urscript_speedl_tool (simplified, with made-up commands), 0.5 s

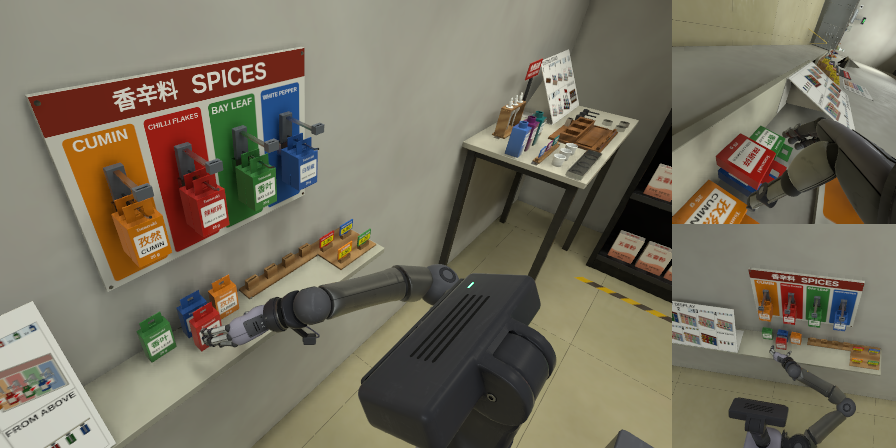R -191 653 532, -63 52 58, -68 0 -73, 81, tips 13 -7 104, 18 86 105, 4 86 105, -10 86 103. Base. Camera 1522, 3 58 81, 100 -4 0

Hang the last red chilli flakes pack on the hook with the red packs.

speedl(in_tool([0.019, 0.008, 0.039, 0.00, 0.00, 0.00]), a=5)
rq_move(0)
set_thumb([0.000, 0.000, 0.000])
set_index([0.000, 0.000, 0.000])
set_middle([0.000, 0.000, 0.000])
set_ring([0.000, 0.000, 0.000])
set_base([0.000, 0.000, 0.000])
